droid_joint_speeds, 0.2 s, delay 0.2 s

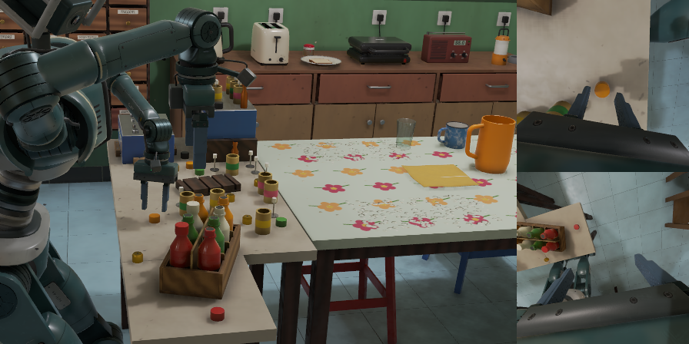R joints 10 118 16 115 -53 100 -151, 305 -371 428, 0 0 -100, 0 -100 0, 110. L joints 74 75 -111 128 -112 61 -51, 279 278 45, -5 -11 -99, -95 32 1, 44. Torso joints 406. Base. Camera 157 -1558 838, 20 91 -35, 98 -20 5

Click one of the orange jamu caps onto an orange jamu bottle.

[0.00, 0.00, 0.00, 0.00, 0.00, 0.00, 0.00, 0.00, -0.10, -0.08, -0.03, -0.11, -0.08, -0.10, 0.02, 0.60, 0.000, 0.000, 0.000, 0.00]
